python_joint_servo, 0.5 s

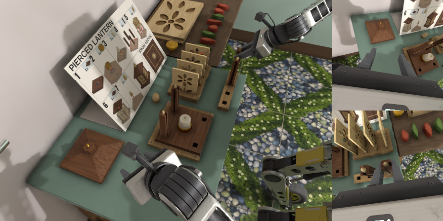R joints 58 82 -71 137 -142 65 69, 426 -298 133, 68 -4 -73, -5 -100 0, 22. L joints 49 38 -19 91 -121 81 -9, 602 258 209, 62 -37 -70, -51 -86 0, 58. Torso joints 367. Base. Camera 451 463 746, 20 -56 -80, -95 -31 -2
right.servo_j([1.019, 1.431, -1.234, 2.398, -2.472, 1.135, 1.205])
right.gripper.move(0.022)
left.servo_j([0.847, 0.664, -0.334, 1.591, -2.108, 1.408, -0.160])
left.gripper.move(0.058)
torso.move(0.367)
base.move(0.000, 0.000, 0.000)

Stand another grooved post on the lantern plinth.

right.servo_j([1.234, 1.380, -1.253, 2.276, -2.198, 1.089, 0.911])
right.gripper.move(0.000)
left.servo_j([0.853, 0.663, -0.334, 1.590, -2.107, 1.413, -0.158])
torso.move(0.364)
